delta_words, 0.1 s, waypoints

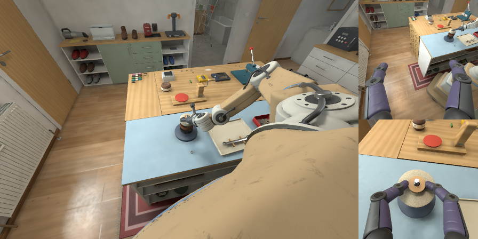R 58 573 543, -25 64 72, 95 0 32, 31, tips 0 -27 145, 0 21 147. L -544 238 -167, 12 51 85, 99 -8 -10, 126, tips 0 75 146, 0 -74 147. Base. Head -42 48. Camera 1583, 1 74 68, 100 -1 0

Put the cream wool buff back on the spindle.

R up 2 near 1 tipaway 0 open 25t500488501i500516500 L left 1 tipaway 0 B500500500 E504499
